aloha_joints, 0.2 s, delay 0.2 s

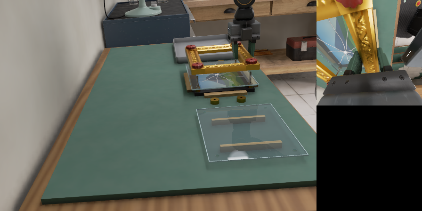R joints -4 8 117 0 55 -103, 433 30 107, 0 0 -100, -96 -30 0, 41. Torso joints 431. Base. Camera 362 1163 448, 30 -86 -42, -95 -29 -8
[-0.077, 0.137, 2.050, 0.004, 0.955, -1.796, 0.44, 0.431, 0.000, 0.000, 0.000]

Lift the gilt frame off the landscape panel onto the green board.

[-0.116, 0.251, 1.898, 0.005, 0.985, -1.758, 0.34, 0.431, 0.000, 0.000, 0.000]
